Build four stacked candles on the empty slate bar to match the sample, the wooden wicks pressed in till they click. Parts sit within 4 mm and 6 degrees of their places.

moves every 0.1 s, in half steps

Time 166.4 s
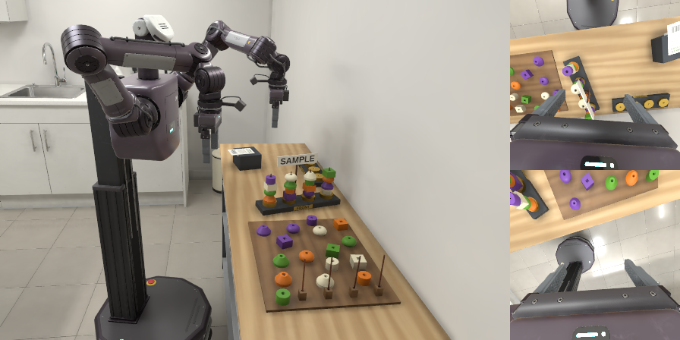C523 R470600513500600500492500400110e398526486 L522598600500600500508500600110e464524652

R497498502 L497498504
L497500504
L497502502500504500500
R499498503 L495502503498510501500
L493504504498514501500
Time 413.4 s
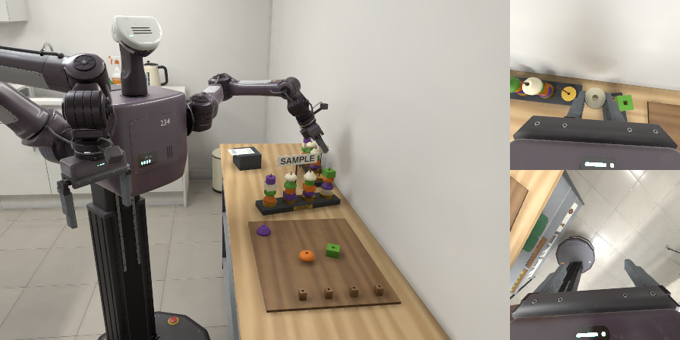C523 R424600421500600500438500422110e349525438 L573629617556582510519499402035e467573636

L458516590502476499500
L462514580500480500500e461500504
L472510557500486500500e476504502
L484504532500492500500
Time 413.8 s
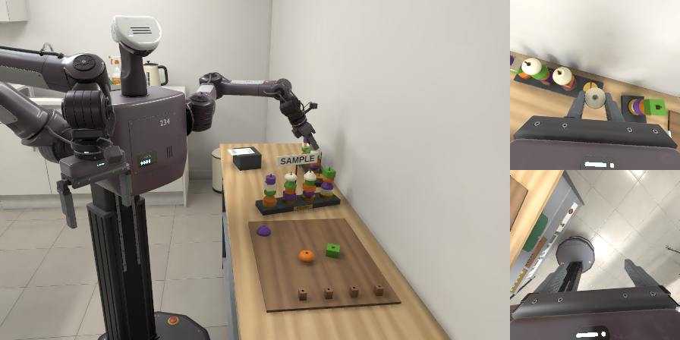C523 R424600421500600500438500422110e349525438 L567632632555582518531500405035e457573637

L492500514500496500500
L494500506
L495498503502498499500
hold
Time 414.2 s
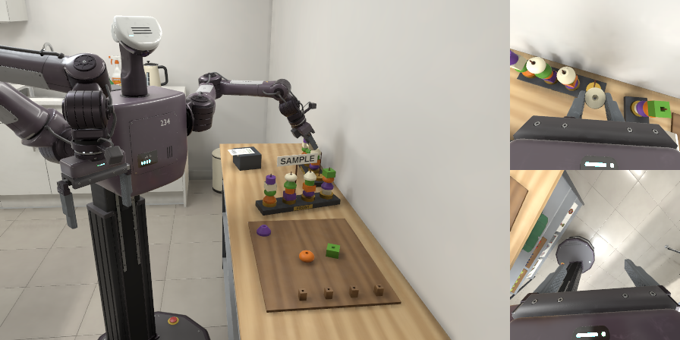C523 R424600421500600500438500422110e349525438 L566632633554582519533500406035e456573637

L496498500500500500500
hold
hold
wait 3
L496496497
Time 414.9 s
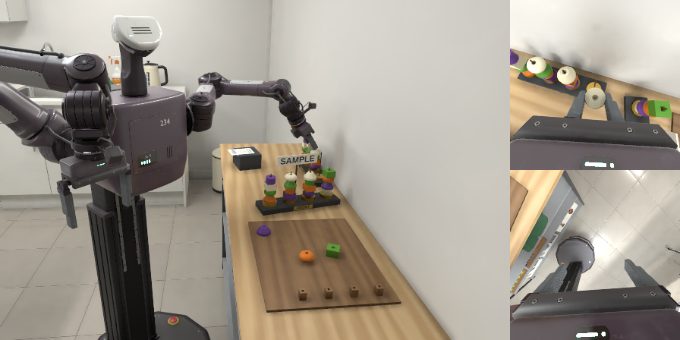C523 R424600421500600500438500422110e349525438 L566632633554582519533500406035e456573637

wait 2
L497498499
hold
L500498500
L515500506
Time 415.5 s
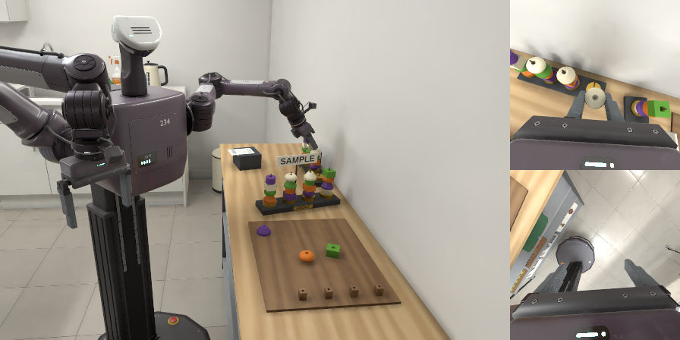C523 R424600421500600500438500422110e349525438 L567632633554582519533500406035e457573637

L532504512
L545510516
L547514519
L530518513
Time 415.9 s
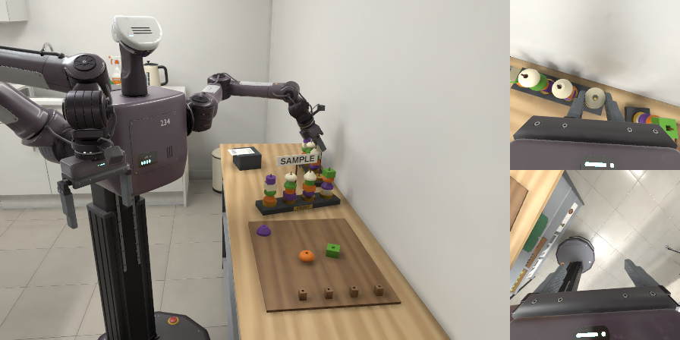C523 R424600421500600500438500422110e349525438 L577635637554582519533500406035e465573636

L509524504
L498536501e503512501
L496550500
L497570499
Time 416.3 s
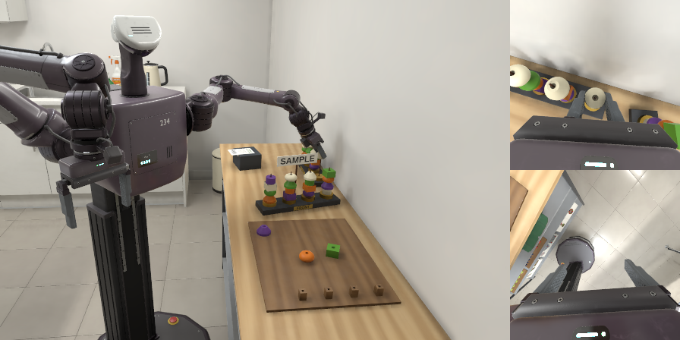C523 R424600421500600500438500422110e349525438 L577645637554582519533500406035e467574636

L499584498
L499582498
L497570499e517512497
L496548500e513516499
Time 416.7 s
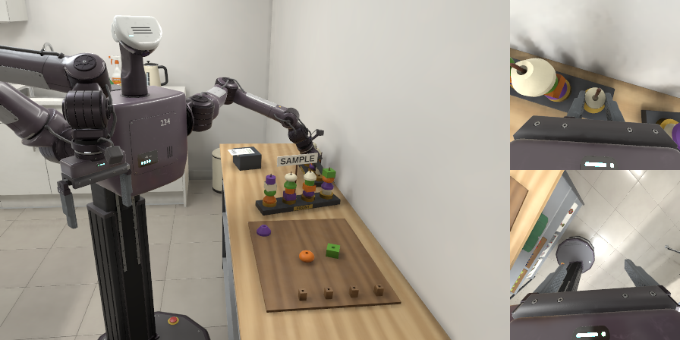C523 R424600421500600500438500422110e349525438 L577663637554582519533500406035e471576636

L497528499e508506498
L497512499
hold
hold
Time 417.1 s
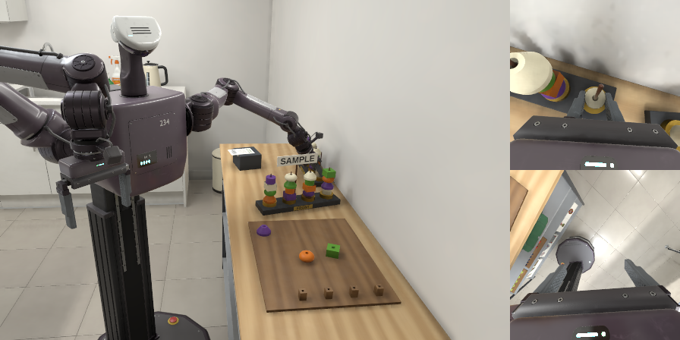C523 R424600420500600500438500422110e349525438 L577665637555581519533500406035e472577635

hold
L497506499498500501527
hold
hold
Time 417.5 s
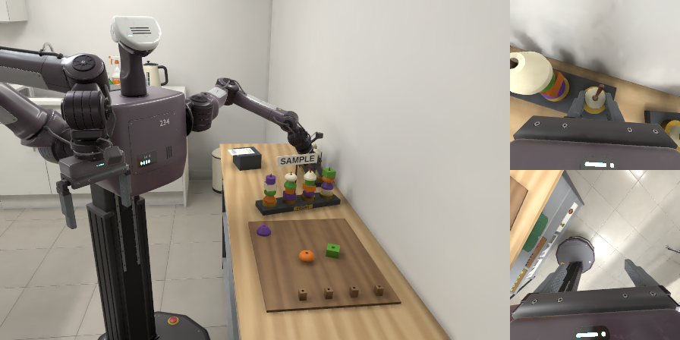C523 R424600420500600500438500422110e350525438 L577665637554582519533500406042e472577635

hold
hold
hold
L493486499
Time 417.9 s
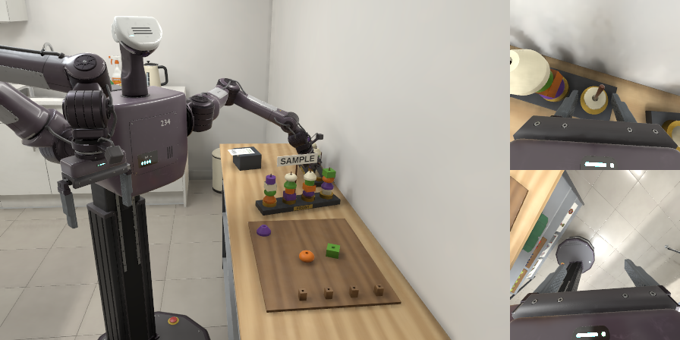C523 R424600421500600500438500422110e349525438 L577666637554582519533500406062e472577635

L491468496
L487444493
L482416492500502500500e469490506
L477400488500506500500e462488505
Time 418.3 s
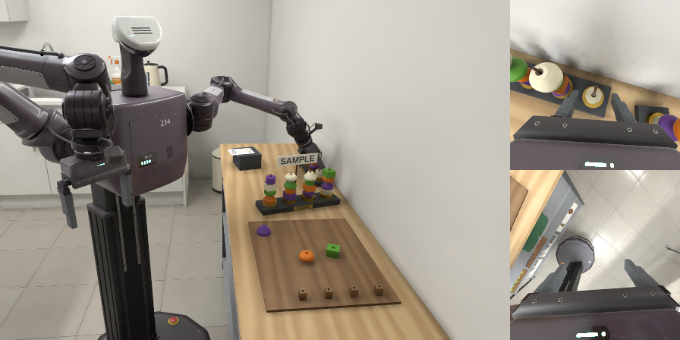C523 R424600421500600500438500422110e349525438 L575651636554582518532500405062e467575636

L474396482500508500500e465486503
L473398476500512500500e467488502
L471400468500518500500e464488502
L468408458500524500500e468488500
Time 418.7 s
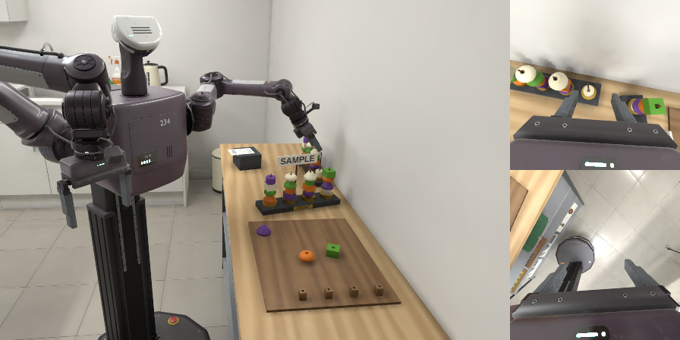C523 R424600421500600500438500422110e349525438 L569630630556582512521500402062e458572637

L467418450500532500500e474490498
L468432447500536500500e472494499
L470450446500536500500e481500499
L472466445498538501500
